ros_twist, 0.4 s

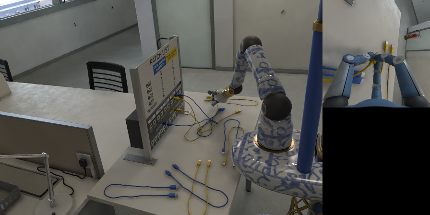R 462 -499 53, 64 -45 -62, -25 -89 38, 6, tips 0 -14 144, 4 2 140, -12 9 145. Base. Camera -5 1121 938, 41 -78 -47, -91 -40 -12

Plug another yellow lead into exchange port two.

twist: {linear: {x: -0.005, y: 0.004, z: 0.031}, angular: {x: 0.00, y: 0.00, z: 0.00}}
gripper: {position: 0.000}
thumb: {thumb_x: 0.000, thumb_y: 0.000, thumb_z: 0.000}
index: {index_x: 0.000, index_y: 0.000, index_z: 0.000}
middle: {middle_x: 0.000, middle_y: -0.003, middle_z: 0.000}
cmd_vel: {linear: {x: 0.000, y: 0.000}, angular: {z: 0.000}}
